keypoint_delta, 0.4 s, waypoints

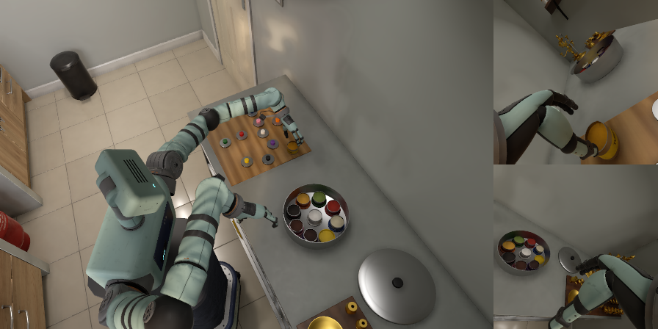R -53 865 392, 0 100 0, 100 0 -8, 81, tips 13 -10 103, 18 89 104, 3 90 105. L 96 1145 899, 15 97 -18, -62 23 75, 64, tips 13 -1 105, 18 -78 105, 4 -78 105. Base. Camera 1232, -8 82 56, 100 9 0

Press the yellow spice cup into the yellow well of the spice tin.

R500500500499500499499500499 L500501502497501504501500496t500500500i500500500m500499500 B500500500
